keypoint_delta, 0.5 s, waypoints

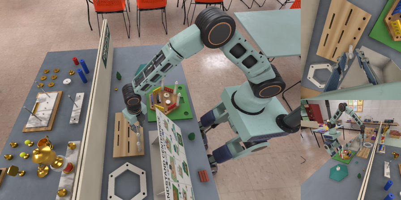R -82 768 372, 0 100 0, 71 0 70, 35. Base. Camera 1659, -2 82 58, 100 2 0

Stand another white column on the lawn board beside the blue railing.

R500500500517500517483500483 B500500500
